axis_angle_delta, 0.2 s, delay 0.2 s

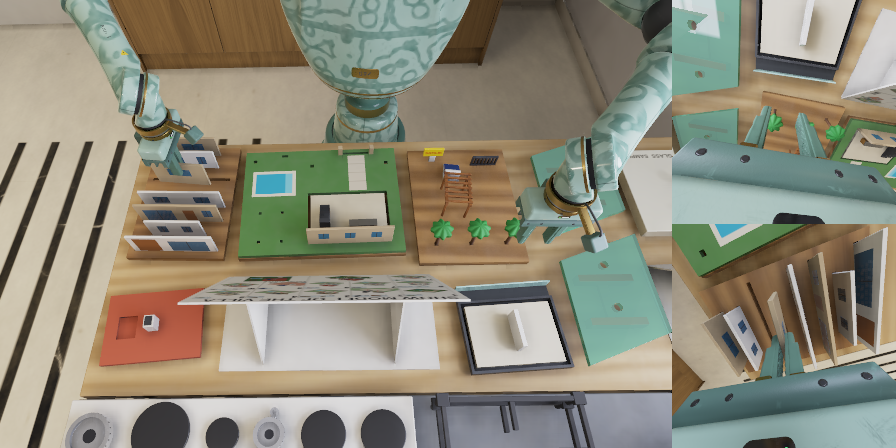R 389 -374 114, 1 0 -100, 100 3 1, 5. L 500 338 172, 0 0 -100, 11 -99 0, 36. Base. Camera 915 48 878, -49 -8 -87, -13 99 -2

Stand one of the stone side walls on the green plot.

right position: 0.9 7.4 4.1; rotation: 0.02 0.00 -1.00 25.2; gripper: 0.0
left position: 0.0 0.0 0.0
base: 0.0 0.0 0.0
